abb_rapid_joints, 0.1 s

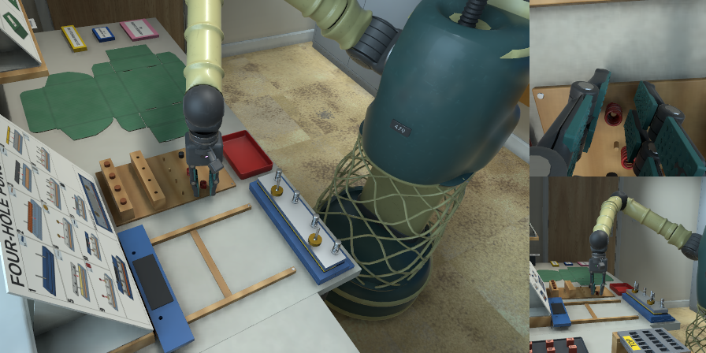R joints 131 41 40 110 -67 -63 -5, 699 -232 36, 0 0 -100, 82 -57 0, 27. Torso joints 442. Base. Camera 1132 301 756, -55 -45 -70, -70 71 11
MoveAbsJ [130.6,40.9,40.2,110.5,-66.5,-63.0,-4.6], vmax, fine, tool0;
g_MoveTo 26.6;
Set_torso [442.1];
Set_base [0.0,0.0,0.0];

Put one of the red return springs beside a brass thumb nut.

MoveAbsJ [130.6,40.9,40.3,110.5,-66.5,-63.1,-4.6], vmax, fine, tool0;
g_MoveTo 6.6;
Set_base [-0.1,0.1,0.0];
